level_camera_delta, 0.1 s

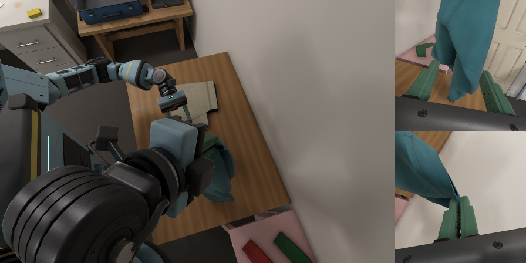R 22 296 89, 50 70 50, 14 -64 75, 4. L -60 663 283, 39 9 -91, -92 1 -39, 59. Base. Camera 1763, 0 94 35, 100 0 0

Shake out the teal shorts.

R500496502497489486502 L499495500
